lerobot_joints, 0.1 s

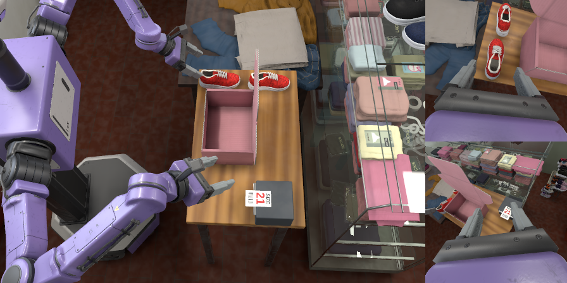R joints 133 79 73 107 86 66 -17, 569 -320 336, 72 39 -57, 47 -88 0, 62. L joints 139 51 35 130 38 55 73, 536 196 112, 71 -7 -71, -10 -100 0, 83. Torso joints 659. Camera 559 -689 1196, 0 47 -88, 100 -9 -5
{"right_j1.pos": 132.8, "right_j2.pos": 79.3, "right_j3.pos": 73.1, "right_j4.pos": 106.7, "right_j5.pos": 86.0, "right_j6.pos": 66.4, "right_j7.pos": -17.2, "right_grip.pos": 66, "left_j1.pos": 138.5, "left_j2.pos": 50.7, "left_j3.pos": 35.4, "left_j4.pos": 129.7, "left_j5.pos": 37.9, "left_j6.pos": 55.0, "left_j7.pos": 73.1, "left_grip.pos": 89, "t1.pos": 659.4}

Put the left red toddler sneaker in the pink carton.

{"right_j1.pos": 127.0, "right_j2.pos": 70.9, "right_j3.pos": 71.5, "right_j4.pos": 98.4, "right_j5.pos": 96.3, "right_j6.pos": 64.8, "right_j7.pos": -30.7, "right_grip.pos": 66, "left_j1.pos": 137.1, "left_j2.pos": 50.6, "left_j3.pos": 35.3, "left_j4.pos": 128.5, "left_j5.pos": 37.4, "left_j6.pos": 53.2, "left_j7.pos": 72.9, "left_grip.pos": 89, "t1.pos": 659.4}
